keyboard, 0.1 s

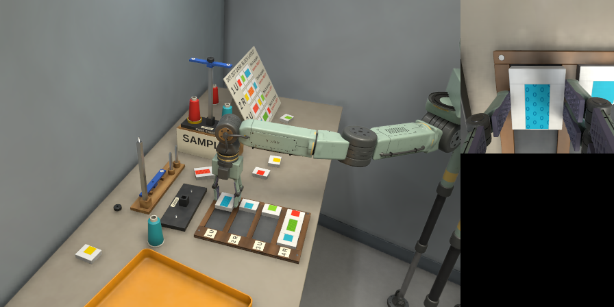R 11 818 1027, 0 100 0, 95 0 -31, 54. Base. Camera 859, 1 54 84, 100 -3 0

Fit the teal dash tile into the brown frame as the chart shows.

> a1 e1 x9
